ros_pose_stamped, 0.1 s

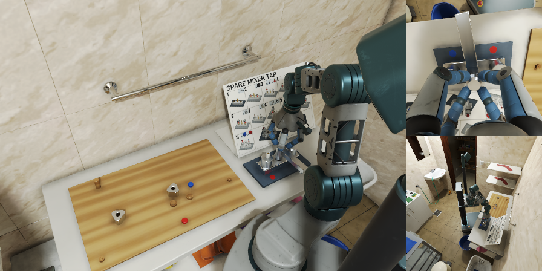R 181 -429 125, 0 0 -100, 99 13 0, 28, tips 0 -24 158, 24 0 158, 0 23 158, -23 0 157. Base. Camera 55 463 916, 34 -66 -67, -88 -47 2
pose: {position: {x: 0.1809, y: -0.4291, z: 0.1252}, orientation: {x: 0.660, y: 0.752, z: 0.000, w: 0.002}}
gripper: {position: 0.0282}
thumb: {thumb_x: 0.0000, thumb_y: -0.0243, thumb_z: 0.1576}
index: {index_x: 0.0243, index_y: 0.0000, index_z: 0.1578}
middle: {middle_x: 0.0000, middle_y: 0.0229, middle_z: 0.1575}
ring: {ring_x: -0.0228, ring_y: 0.0000, ring_z: 0.1574}
base: {forward: 0.0000, left: 0.0000, turn_left: 0.000}

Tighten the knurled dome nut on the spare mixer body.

pose: {position: {x: 0.1808, y: -0.4292, z: 0.1251}, orientation: {x: 0.809, y: 0.587, z: 0.000, w: 0.002}}
gripper: {position: 0.0110}
thumb: {thumb_x: 0.0000, thumb_y: -0.0083, thumb_z: 0.1496}
index: {index_x: -0.0007, index_y: 0.0000, index_z: 0.1448}
middle: {middle_x: 0.0000, middle_y: -0.0001, middle_z: 0.1455}
ring: {ring_x: -0.0008, ring_y: 0.0000, ring_z: 0.1454}
base: {forward: 0.0000, left: -0.0001, turn_left: 0.000}
